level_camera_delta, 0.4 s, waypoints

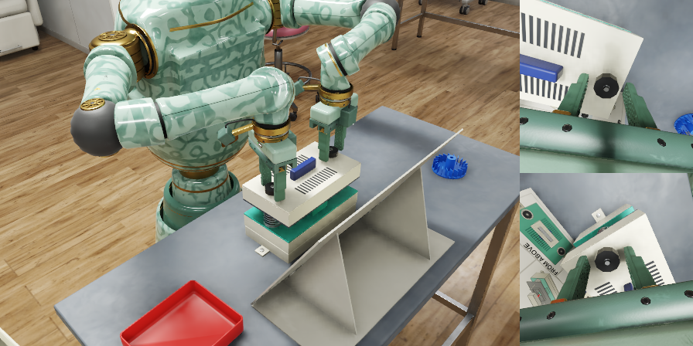R 9 580 765, 1 100 0, -43 0 90, 48. L 141 580 896, 0 100 -1, 66 1 75, 48. Base. Camera 1536, -2 58 81, 100 3 0

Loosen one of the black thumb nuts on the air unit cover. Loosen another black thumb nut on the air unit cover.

R500500500500499500460 L500500500500501500460 B500500500
